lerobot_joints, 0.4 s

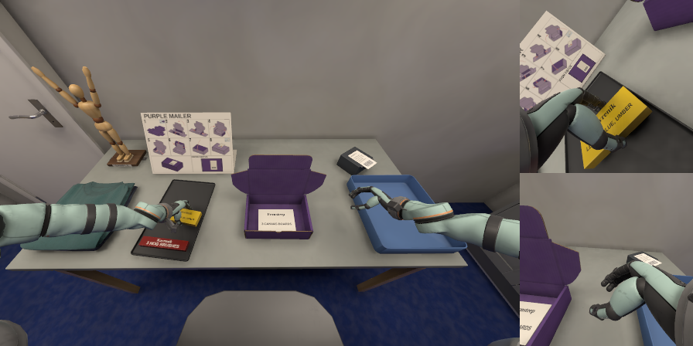R joints 27 90 -59 115 7 -11 135, 430 -319 177, 18 65 -74, 96 -27 0, 36, tips 12 15 105, 18 63 106, 3 64 105. L joints 55 68 -98 99 18 -31 97, 448 305 35, 1 0 -100, -97 23 -1, 55, tips 13 -7 105, 17 -78 107, 3 -73 105. Torso joints 325. Base. Head 0 45. Camera 100 0 684, 67 0 -74, 0 -100 0
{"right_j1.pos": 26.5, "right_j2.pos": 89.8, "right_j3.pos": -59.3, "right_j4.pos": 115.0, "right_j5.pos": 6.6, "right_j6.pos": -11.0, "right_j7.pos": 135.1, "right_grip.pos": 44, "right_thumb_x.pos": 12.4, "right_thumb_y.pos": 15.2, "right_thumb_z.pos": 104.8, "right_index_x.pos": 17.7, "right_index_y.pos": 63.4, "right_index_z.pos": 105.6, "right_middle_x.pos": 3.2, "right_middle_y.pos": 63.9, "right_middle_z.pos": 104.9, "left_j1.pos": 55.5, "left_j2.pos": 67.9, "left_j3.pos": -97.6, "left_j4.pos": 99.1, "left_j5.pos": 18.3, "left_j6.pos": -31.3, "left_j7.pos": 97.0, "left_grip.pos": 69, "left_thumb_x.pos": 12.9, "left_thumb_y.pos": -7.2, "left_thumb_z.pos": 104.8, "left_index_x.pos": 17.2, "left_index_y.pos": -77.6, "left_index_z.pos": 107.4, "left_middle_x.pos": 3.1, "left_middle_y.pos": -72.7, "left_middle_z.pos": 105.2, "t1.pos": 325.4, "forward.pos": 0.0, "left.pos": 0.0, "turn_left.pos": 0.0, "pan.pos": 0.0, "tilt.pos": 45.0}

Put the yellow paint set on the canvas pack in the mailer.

{"right_j1.pos": 26.5, "right_j2.pos": 89.6, "right_j3.pos": -59.3, "right_j4.pos": 114.8, "right_j5.pos": 6.5, "right_j6.pos": -10.9, "right_j7.pos": 135.0, "right_grip.pos": 44, "right_thumb_x.pos": 12.6, "right_thumb_y.pos": 15.6, "right_thumb_z.pos": 104.8, "right_index_x.pos": 17.2, "right_index_y.pos": 63.9, "right_index_z.pos": 105.4, "right_middle_x.pos": 3.3, "right_middle_y.pos": 63.5, "right_middle_z.pos": 105.2, "left_j1.pos": 66.2, "left_j2.pos": 72.1, "left_j3.pos": -101.5, "left_j4.pos": 111.0, "left_j5.pos": 29.4, "left_j6.pos": -40.9, "left_j7.pos": 98.6, "left_grip.pos": 50, "left_thumb_x.pos": 13.1, "left_thumb_y.pos": -23.8, "left_thumb_z.pos": 103.5, "left_index_x.pos": 17.2, "left_index_y.pos": -75.5, "left_index_z.pos": 107.4, "left_middle_x.pos": 3.4, "left_middle_y.pos": -64.9, "left_middle_z.pos": 104.3, "t1.pos": 326.4, "forward.pos": 0.0, "left.pos": 0.0, "turn_left.pos": 0.0, "pan.pos": 0.0, "tilt.pos": 45.1}
